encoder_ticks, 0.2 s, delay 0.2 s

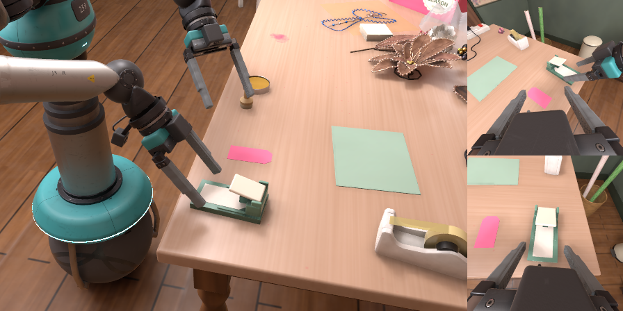R joints 106 81 -121 120 51 -52 60, 452 -335 40, 62 -6 -78, -9 -100 1, 80. L joints 92 14 -94 103 53 -51 54, 458 -175 126, 50 -58 -65, -76 -65 0, 80. Torso joints 101. Camera 594 -892 581, -13 76 -64, 98 19 3
3255,2965,669,3411,2623,1461,2729,80,3091,2213,981,3219,2647,1473,2665,80,101

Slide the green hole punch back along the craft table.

3229,2951,663,3404,2591,1478,2761,80,3091,2213,981,3219,2647,1473,2665,80,101
